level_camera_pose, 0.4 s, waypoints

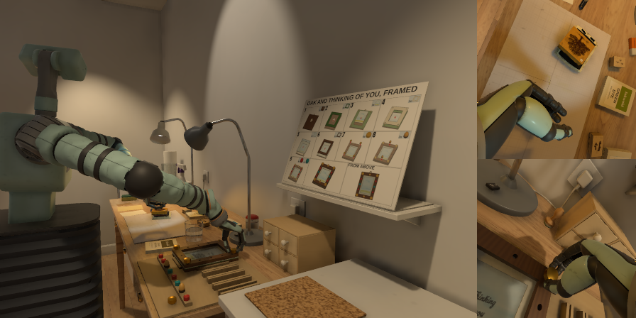R -20 399 995, -1 100 0, 97 1 25, 15, tips 11 25 104, 18 54 105, 4 52 105. L -357 332 1385, 88 42 23, 47 -85 -24, 13, tips 10 -16 105, 17 -43 105, 3 -42 105. Base. Camera 445, 0 9 100, 100 1 0
R495600499499600500597501525015t500500500i500500500m500500500 L411583596588542523547415476013t500500500i500500500m500500500 B500500500

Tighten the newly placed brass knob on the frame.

R495600499500600499582500443000t505514496i500492497m500496499 Li500501500m500501500
